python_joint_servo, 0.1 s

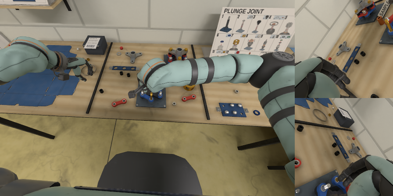R joints 85 33 -75 116 74 -97 109, 436 43 129, 0 -1 -100, 92 39 0, 26, tips 13 20 105, 18 59 106, 3 59 105. L joints 37 84 -28 124 88 -69 50, 467 288 158, 0 -1 -100, -93 36 -1, 23, tips 13 -21 105, 18 -57 106, 4 -57 105. Torso joints 233. Base. Camera 138 6 542, 52 3 -86, 6 -100 -1
right.servo_j([1.484, 0.576, -1.315, 2.017, 1.289, -1.689, 1.907])
right.gripper.move(0.026)
right.move_thumb(0.013, 0.020, 0.105)
right.move_index(0.018, 0.059, 0.106)
right.move_middle(0.003, 0.059, 0.105)
left.servo_j([0.649, 1.461, -0.490, 2.158, 1.528, -1.197, 0.867])
left.gripper.move(0.023)
left.move_thumb(0.013, -0.021, 0.105)
left.move_index(0.018, -0.057, 0.106)
left.move_middle(0.004, -0.057, 0.105)
torso.move(0.233)
base.move(0.000, 0.000, 0.000)

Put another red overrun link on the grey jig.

right.servo_j([1.519, 0.388, -1.328, 1.854, 1.273, -1.693, 1.923])
left.servo_j([0.576, 1.549, -0.441, 2.137, 1.579, -1.117, 0.781])
left.move_index(0.018, -0.057, 0.105)
left.move_middle(0.004, -0.058, 0.105)
